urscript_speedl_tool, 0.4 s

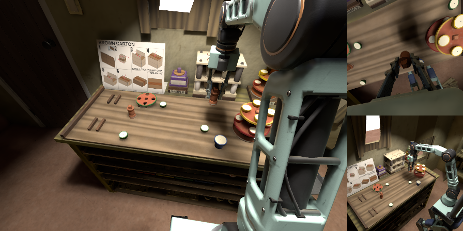R 173 385 516, 0 100 0, 97 0 -24, 34. Base. Head 8 45. Camera 605, 0 71 71, 100 0 0

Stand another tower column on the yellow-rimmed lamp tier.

speedl(in_tool([0.017, 0.230, -0.047, 0.00, 0.01, 0.25]), a=5)
rq_move(211)
set_base([0.000, 0.000, 0.000])
set_head([0.00, 0.00])
